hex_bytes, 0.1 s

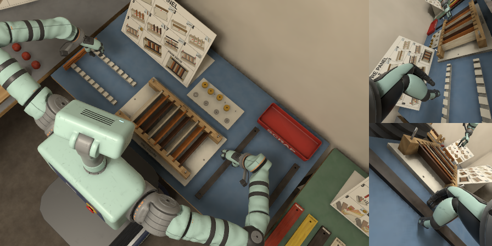R 260 1466 328, 0 100 0, -75 0 67, 35, tips 13 16 104, 18 63 105, 3 63 106. L -291 1323 733, 0 100 0, -100 0 -5, 5, tips 13 -26 105, 13 -52 106, 6 -36 62. Base. Camera 2305, 5 95 32, 100 -5 0

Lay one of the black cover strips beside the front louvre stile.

7FE7FC8098008008008F5800800800800800800800800800800800800800800800EE6800800800800800800800800800800800800
